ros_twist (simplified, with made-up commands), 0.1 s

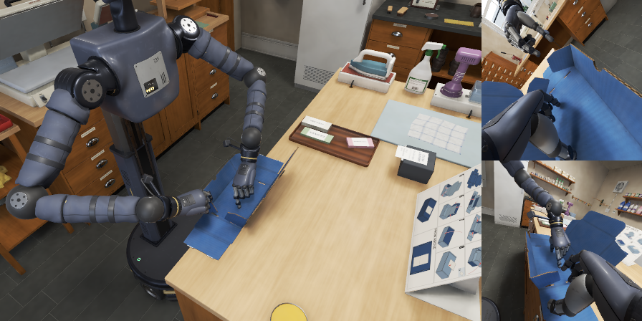R 392 -168 979, -12 40 -91, 56 79 27, 41, tips 15 8 124, 15 85 125, 6 44 75, -10 40 66, -21 39 59. L 461 6 895, 21 1 -98, -7 100 -1, 60, tips 11 5 124, 13 -98 125, 6 -44 73, -10 -41 65, -21 -39 58. Base. Camera 870 -669 1799, -39 62 -68, 85 52 -1

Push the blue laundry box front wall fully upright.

right_twist: {linear: {x: 0.000, y: 0.000, z: 0.000}, angular: {x: 0.00, y: 0.00, z: 0.00}}
right_gripper: {position: 0.041}
right_thumb: {thumb_x: 0.000, thumb_y: 0.000, thumb_z: 0.000}
right_index: {index_x: 0.000, index_y: 0.000, index_z: 0.000}
right_middle: {middle_x: 0.000, middle_y: 0.000, middle_z: 0.000}
right_ring: {ring_x: 0.000, ring_y: 0.000, ring_z: 0.000}
right_little: {little_x: 0.000, little_y: 0.000, little_z: 0.000}
left_twist: {linear: {x: 0.000, y: 0.000, z: 0.000}, angular: {x: 0.00, y: 0.00, z: 0.00}}
left_gripper: {position: 0.060}
left_thumb: {thumb_x: 0.000, thumb_y: 0.000, thumb_z: 0.000}
left_index: {index_x: 0.000, index_y: 0.000, index_z: 0.000}
left_middle: {middle_x: 0.000, middle_y: 0.000, middle_z: 0.000}
left_ring: {ring_x: 0.000, ring_y: 0.000, ring_z: 0.000}
left_little: {little_x: 0.000, little_y: 0.000, little_z: 0.000}
cmd_vel: {linear: {x: 0.000, y: 0.000}, angular: {z: 0.00}}
